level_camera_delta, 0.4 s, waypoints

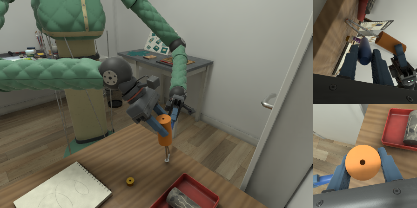R 38 303 418, 68 73 -12, -29 11 -95, 44. L 78 396 579, -20 12 -97, 16 -97 -16, 23. Base. Camera 472, 2 48 88, 100 -3 0

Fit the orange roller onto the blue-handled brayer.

R506545504500500500496 L500500500500500500491 B500500500
